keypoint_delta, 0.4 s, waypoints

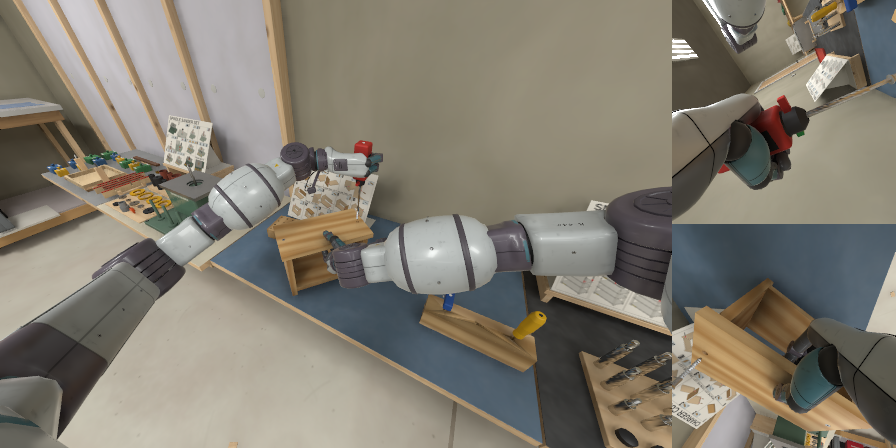R -29 481 553, -40 -1 91, 1 100 2, 11, tips 22 40 153, 32 72 154, 7 72 154. L 130 259 682, 75 4 66, -66 14 74, 0, tips 13 -56 140, 27 -38 131, 8 -43 97. Base. Head 18 37. Camera 1448, 0 60 80, 100 0 0

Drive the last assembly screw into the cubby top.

R500499501501512500501489500t509538483i497474488m500490496 L501505499502502498502502498t505481492i499503497m501505495 B500500500
